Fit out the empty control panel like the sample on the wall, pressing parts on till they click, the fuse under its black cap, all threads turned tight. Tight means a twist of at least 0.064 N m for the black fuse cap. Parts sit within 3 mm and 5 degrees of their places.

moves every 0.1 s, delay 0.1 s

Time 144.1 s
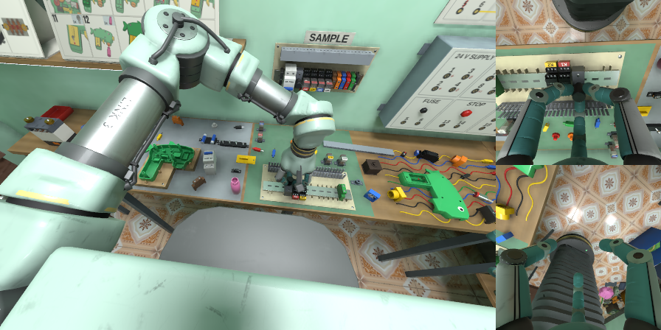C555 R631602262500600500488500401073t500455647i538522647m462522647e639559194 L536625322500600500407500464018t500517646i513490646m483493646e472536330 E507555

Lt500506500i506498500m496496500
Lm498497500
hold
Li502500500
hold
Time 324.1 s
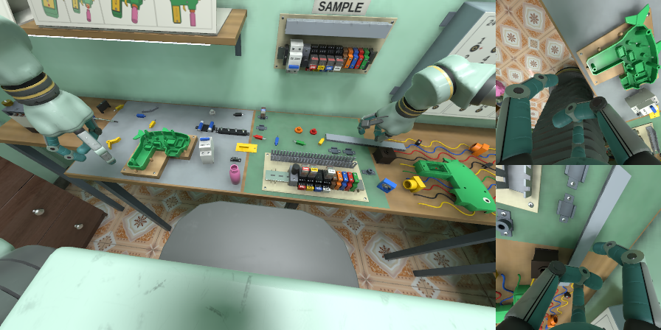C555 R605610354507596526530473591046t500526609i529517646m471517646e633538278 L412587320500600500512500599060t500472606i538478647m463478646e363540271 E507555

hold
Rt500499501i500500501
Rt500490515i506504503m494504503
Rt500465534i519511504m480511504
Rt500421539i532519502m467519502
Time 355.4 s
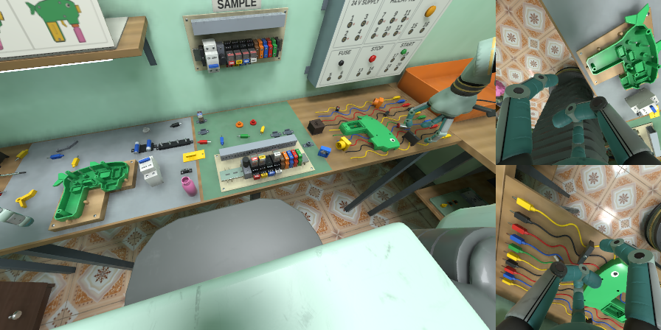C555 R653608362516599504405517475062t500527607i539523646m461522646e636552290 L386587280500600500474500596060t500472606i538478647m463478646e358540216 E485555

Rt500500496
Rt500500497
hold
hold
Rt500500501
hold
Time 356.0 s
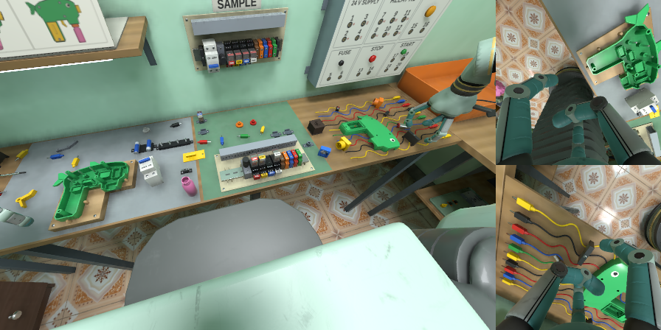C555 R653608362516599504405517475062t500527602i539523646m461522646e636552290 L386587280500600500474500596060t500472606i538478647m463478646e358540216 E485555

hold
Rt500500501
Rt500500502
hold
Rt500500502
hold
R500500499
R499508501501500499500
R499517503
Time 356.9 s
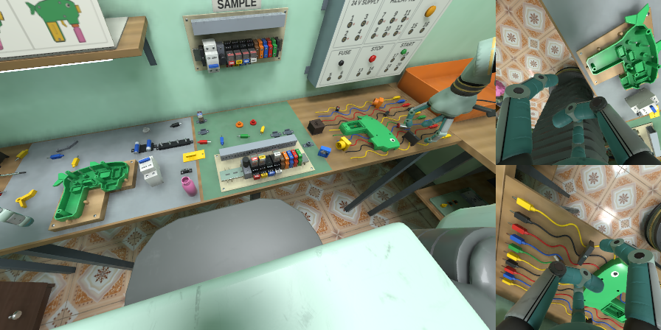C555 R653608362516599504405517475062t500527606i539523646m461522646e636553290 L386587280500600500474500596060t500472606i538478647m463478646e358540216 E485555

R500521503
R501519502
R502511500
hold
hold
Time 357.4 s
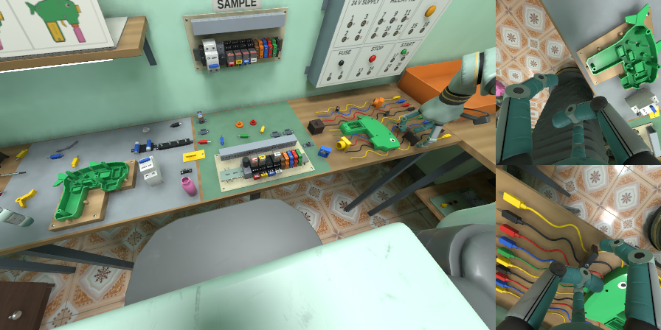C555 R653616364517598504405518475062t500527606i539523646m461522646e636554291 L386587280500600500474500596060t500472606i538478647m463478646e358540216 E485555

hold
R499498499
Ri491494500m510494500
Ri488493501m512493501
Ri488493501m512493501
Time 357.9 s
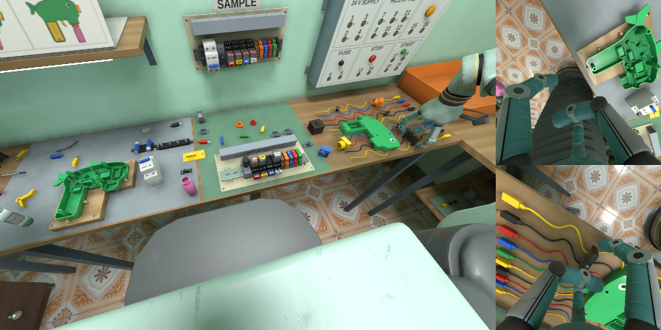C555 R653616364517598504405518475052t500527606i533519647m468519647e636554291 L386587280500600500474500596060t500472606i538478647m463478646e358540216 E485555

Ri488493500m513493500
Ri487493499m514493499
Ri485494498m516494497
Ri484496497m516496497
Ri484498497
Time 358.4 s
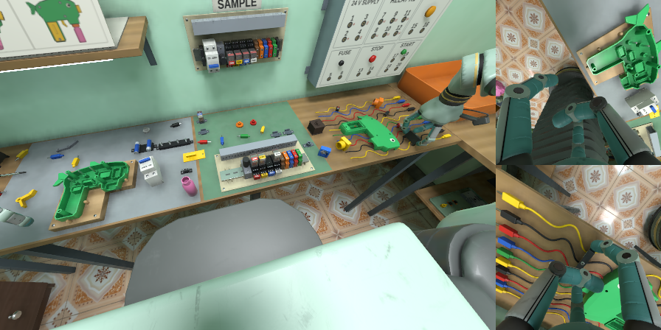C555 R653616364517598505405517475045t500527606i530513649m471513649e636554291 L386587280500600500474500596060t500472606i538478647m463478646e358540216 E485555

Rm515498497
hold
hold
R500491499
R498481499
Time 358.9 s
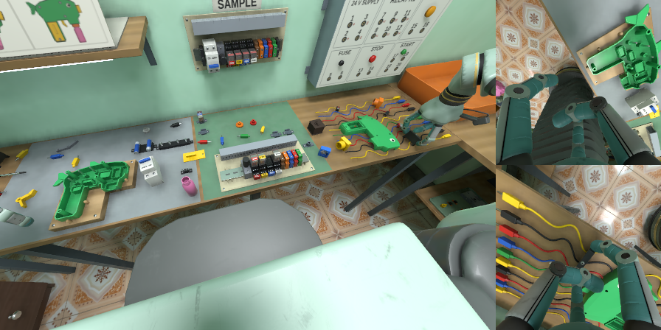C555 R654615364517598504405518475045t500527606i529513649m470513650e636554291 L386587280500600500474500596060t500472606i538478647m463478646e358540216 E485555

R491467497499497500500
R482459495498492500500
R467462492496483501500
R454471490494473502500
R447482488493466503500
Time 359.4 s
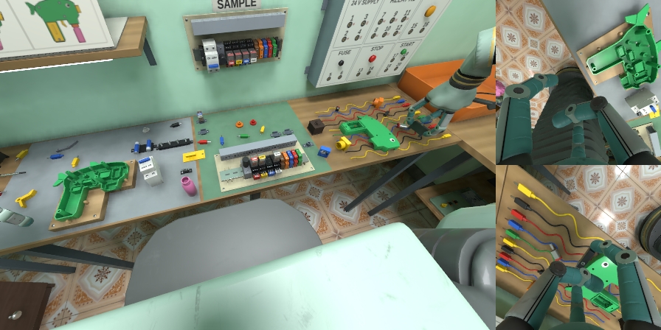C555 R643601362515599504411515458045t500527606i529513649m470513650e636552290 L386587280500600500474500596060t500472606i538478647m463478646e358540216 E485555

R446486488492462504500
R447490489492460504500
R449493489493458505500
R450496489493457505500
R452498489494456505500
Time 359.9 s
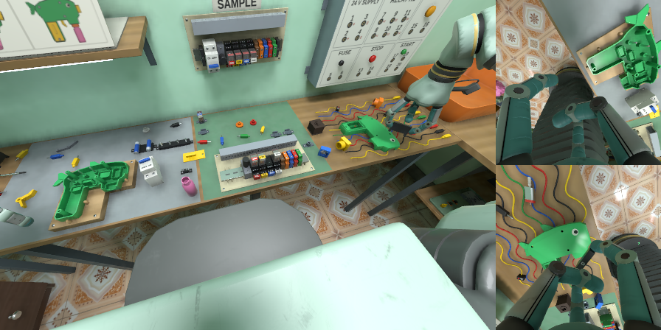C555 R620597357508600500453504412045t500527606i529513649m470513650e636551291 L386587280500600500474500596060t500472606i538478647m463478646e358540216 E485555

R452498490494455505500
R453498490495454506500
R454498490495454507500e492492513
R454498490496454507500
R455499490497454507500
